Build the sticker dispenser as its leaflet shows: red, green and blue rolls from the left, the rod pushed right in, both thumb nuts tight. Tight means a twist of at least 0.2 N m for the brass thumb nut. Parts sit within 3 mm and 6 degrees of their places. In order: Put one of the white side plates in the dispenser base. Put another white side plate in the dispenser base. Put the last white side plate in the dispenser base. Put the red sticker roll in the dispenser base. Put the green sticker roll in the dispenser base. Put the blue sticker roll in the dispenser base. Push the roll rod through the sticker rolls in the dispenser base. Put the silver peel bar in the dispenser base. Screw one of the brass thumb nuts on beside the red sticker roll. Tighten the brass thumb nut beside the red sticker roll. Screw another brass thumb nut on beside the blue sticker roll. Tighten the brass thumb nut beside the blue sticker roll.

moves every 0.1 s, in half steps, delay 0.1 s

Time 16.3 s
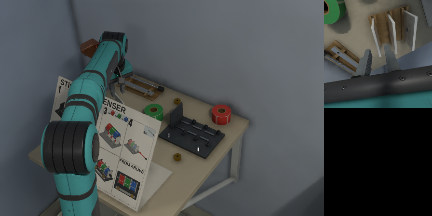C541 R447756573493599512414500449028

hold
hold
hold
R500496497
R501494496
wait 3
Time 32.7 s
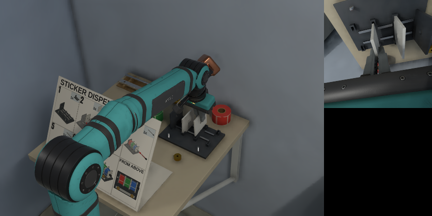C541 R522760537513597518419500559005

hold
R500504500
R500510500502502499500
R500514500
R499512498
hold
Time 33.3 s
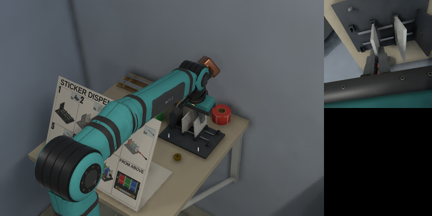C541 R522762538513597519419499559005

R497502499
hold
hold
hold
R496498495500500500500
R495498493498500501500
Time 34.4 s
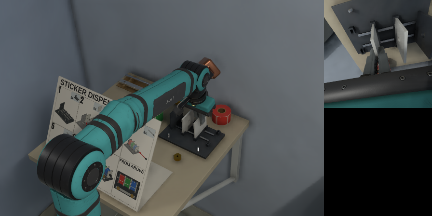C541 R522763538511598516419500559005

R500516500
hold
hold
hold
R499502498500500500514
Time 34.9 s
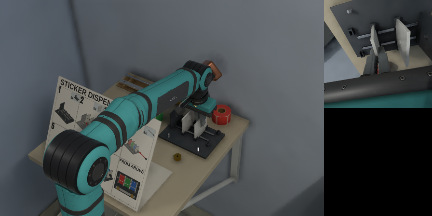C541 R522766538509599512419500559005

hold
hold
hold
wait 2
R497484499
R497470499
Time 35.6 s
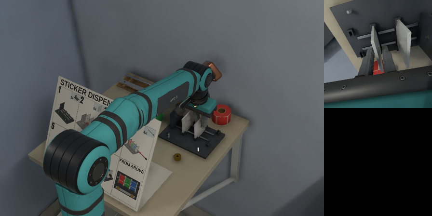C541 R522766538509599512419500559019

R491444500498496501500
R479426503496492502500
R446420513495480503500
R408428521494468505500
R371442531494454505500
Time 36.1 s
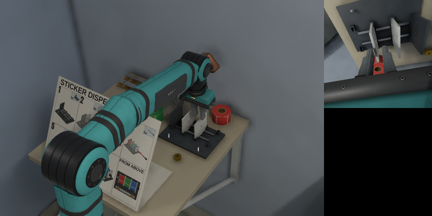C541 R519756539507599511417500556019

R350454536495448504509
R338470541496442501500
R333484543499440502500
R331494544498438502500
R330498544500438502500
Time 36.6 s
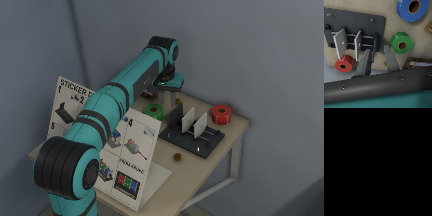C541 R490747546503600508402501522028

R329500543500438502500
R329504543502440502500
R332512542504440503500
R338522542505442503500
R355530538506448506500
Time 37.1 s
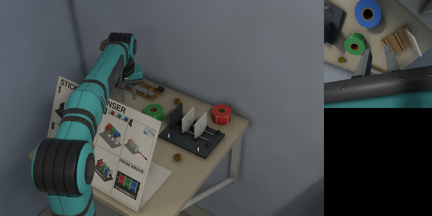C541 R456748556499600509402501479028

R377534531507456505500
R411528522506468506500
R439520513505478503500
R468510506
hold
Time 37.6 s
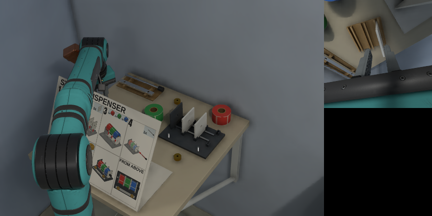C541 R432754562494599511413501451028

hold
hold
hold
R501498498502500501500
R501500498
R501510498
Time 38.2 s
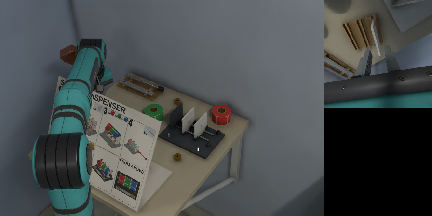C541 R430755563493599512414500449028

R500522500
R502542501501500498500
R502554501
R501556498
R501544498
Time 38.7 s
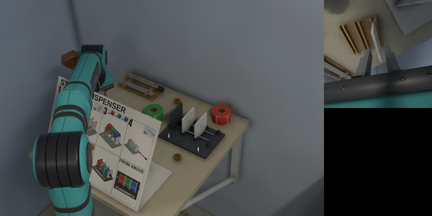C541 R430762563494599513414501449028

R501526496
R501510498
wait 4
R501496496
R504496495
hold
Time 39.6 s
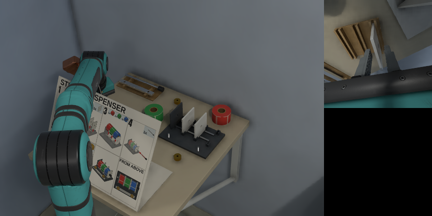C541 R430767563494599513414501449028

hold
hold
hold
R500498497502500501472
hold
hold
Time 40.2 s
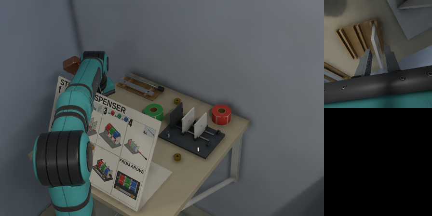C541 R431767563493599513414501449022

hold
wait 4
R501486498
R501472498
R500450497
R500430497498500499500
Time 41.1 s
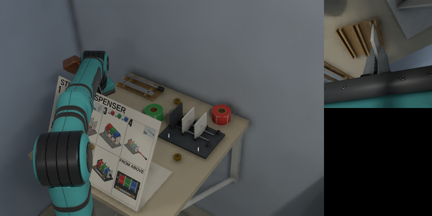C541 R431765563493599513414501449005

R501408496497500497500
R505392494494500498500
R520376488493506496500
R544370479491514498500
R584398465494528498500
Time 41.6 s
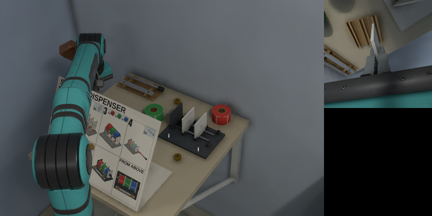C541 R431747562495599511414501450005

R621434455497540500500
R647470449500548500500
R659488447501550498500
R661496446501552498500
R661500445502552496500
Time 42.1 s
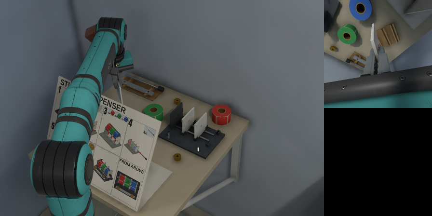C541 R454734554497599510403499474005

R661500446503554497500
R662500446503552497500
R662500445502552498500
R660500446502552498500
R660500445502554498500
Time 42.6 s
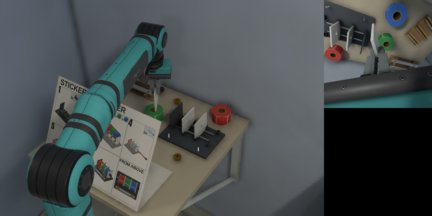C541 R487733544501599512401499511005

R660502446502554498500
R659510446502552498500
R653526449503550495500
R628564458507540494500
R593598469509530490500
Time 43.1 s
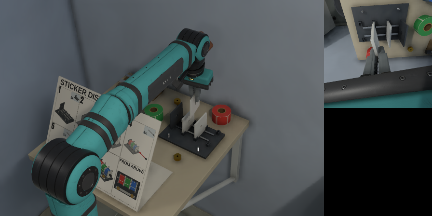C541 R520735533505599512412499547005

R553616481510518492500
R525612492510508492500
R507586497508502492500
R499560498
R497530499503500497500
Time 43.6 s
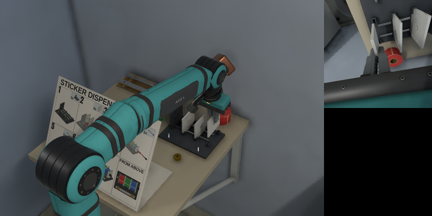C541 R533756529512598517419499559005

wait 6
R497498499
hold
hold
R496504501
R496510501502500499500
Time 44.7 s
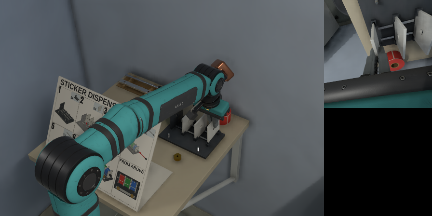C541 R532760529513597518419500559005

R496514501
R498512501
hold
hold
hold
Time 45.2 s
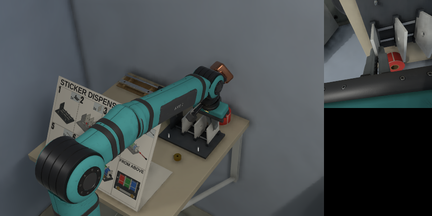C541 R532762530513597519419500559005

hold
R496498495
R495498493498500501500
R496500495495500504500
R497504499490500508500
R501508502486500509500
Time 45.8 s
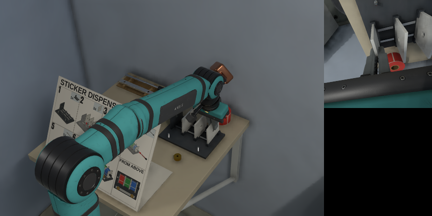C541 R532763530513597519419500559005

R501514502486500509500
R501516502
R500516500
R497510499
hold
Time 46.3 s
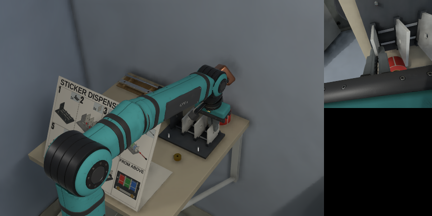C541 R533765530509599512419500559005

R497502499
hold
hold
R497502499500500500514
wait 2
R499498498
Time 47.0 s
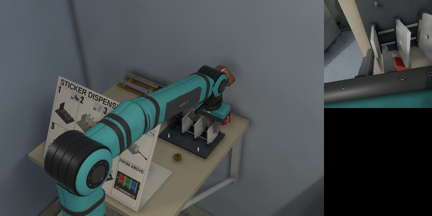C541 R533766530508599512419500559019

hold
hold
R499486498
R497472499500502500500
R496448497498506501500
R494432496499514503500
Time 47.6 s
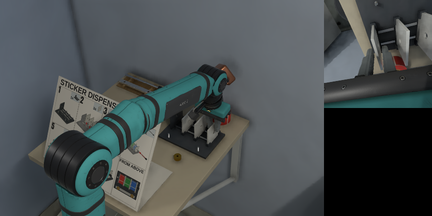C541 R533764530508599512419500559019

R491434491499534503500
R484450486499556503500
R479464480499574503500
R478472479498580501540
R477474478499582501540
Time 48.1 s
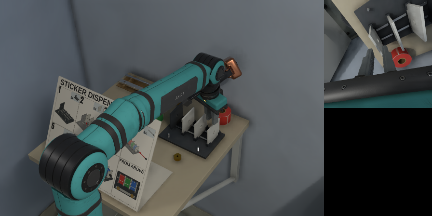C541 R530753528510599508443499582019

R478476479499582502540
R478476478499582502540
R477474479499580502536
R476474479499580502500
R476474480500580502500
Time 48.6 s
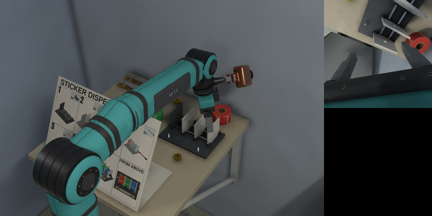C541 R526749524511599502498499600096

R476474480500582502500
R478476481498582502500
R482476488501582504500
R492478500504580507500
R507482521511578511500
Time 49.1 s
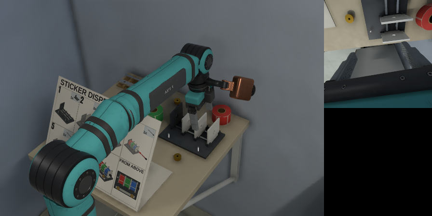C541 R522744521508600496554499584096

R524484541517576513500
R543488568525574516500
R560492588532572519500
R572504605537568520500
R576520612541562520500
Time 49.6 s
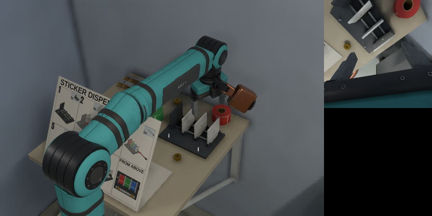C541 R529742532499600510590497543096

R569554607545550519500
R558584594545538515500
R540600571539522509500
R526596548531510504500
R513574529521504502500
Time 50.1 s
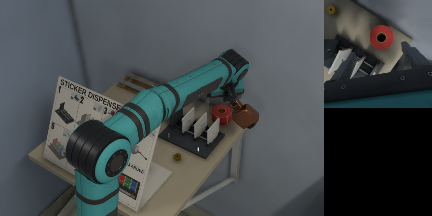C541 R542756552494592539599501513096

R505552515515500501500
R501528508
hold
hold
hold
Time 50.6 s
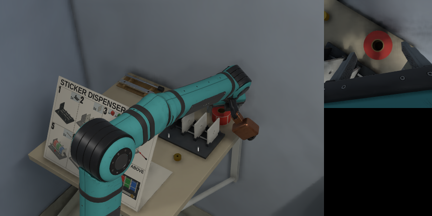C541 R543765556493588547599501513096

hold
R497506503
R495516509
R494532518
R494544522
R494544522
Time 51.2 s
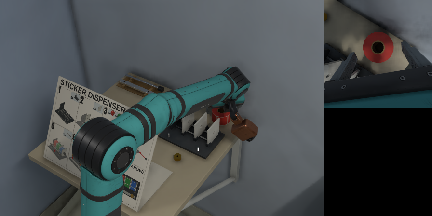C541 R543767557493588547599501513096

R494534518
R496518510
hold
hold
hold
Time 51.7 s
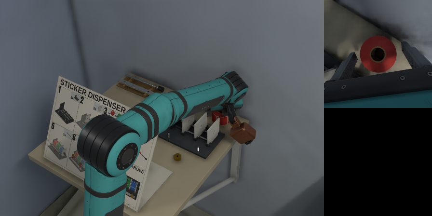C541 R542774560493588547599501513096

hold
R498498501500500500460
R498496501500500500460
R497496499500500500460
R497496499500500500490
R497496499499500498490
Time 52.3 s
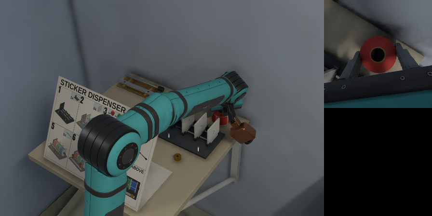C541 R542774561493588547599501513069

R497496499499500498490
hold
hold
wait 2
R499486498
R500472496
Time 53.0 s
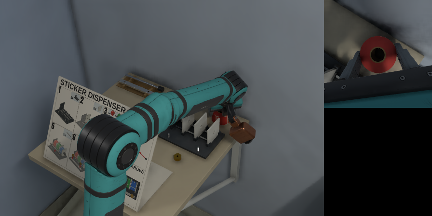C541 R542774560494589546599500513069

R504448488499492498500
R510426476497482497500
R519402456491466495500
R526386439487452494500
R535374422483442493500
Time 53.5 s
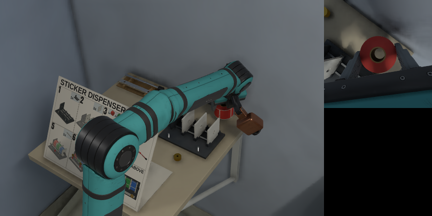C541 R544762556490590543597499525069

R537368414482436492500
R537370410481432490500
R532378411482430488500
R519410416482428483500
R502442421484426477500
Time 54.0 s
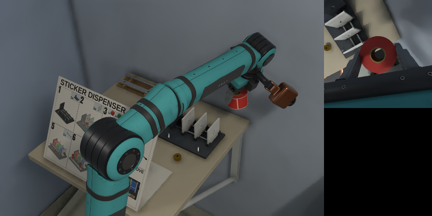C541 R552736539481595524575498566069

R489472427486424472500
R482488432487424468500
R481496435490424467500
R480498437490424465500
R479496436491424466500
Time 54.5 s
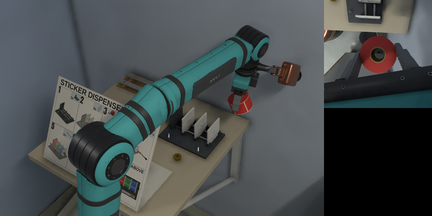C541 R550732524493600507529495596069

R479496437491424465500
R480496438497424466500
R478496441503424466500
R478494444513426470500
R476494447517426470500
